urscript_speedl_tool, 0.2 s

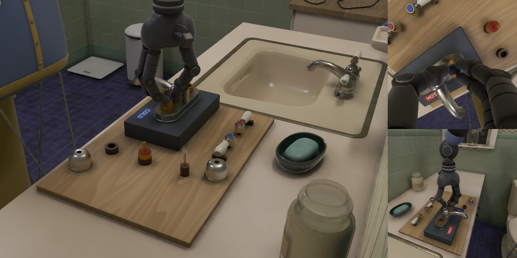R -42 431 859, 0 100 0, -90 0 -44, 11, tips 0 -17 176, 15 14 176, -15 19 178. Camera 543, 1 52 86, 100 -3 0

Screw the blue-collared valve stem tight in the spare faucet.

speedl(in_tool([-0.001, -0.001, -0.027, 0.00, 0.00, 0.00]), a=5)
rq_move(232)
set_thumb([0.000, -0.016, 0.001])
set_index([0.000, 0.000, 0.000])
set_middle([0.000, 0.026, 0.001])
